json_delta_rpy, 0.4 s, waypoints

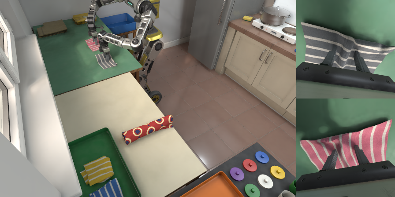R 432 -135 14, 0 0 -100, -3 100 0, 50. L 429 163 14, 0 0 -100, -1 100 0, 50. Base. Camera 765 1511 919, -33 -61 -72, -88 48 0

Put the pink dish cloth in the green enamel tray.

{"right": {"position": {"x": -0.5, "y": 1.9, "z": -1.0}, "grip": 0.39}, "left": {"position": {"x": -0.2, "y": 2.1, "z": -0.8}, "rotation": {"roll": 0.2, "pitch": 0.2, "yaw": 0.0}, "grip": 0.39}, "base": {"forward": -0.1, "left": 0.0, "turn_left": 0.0}}
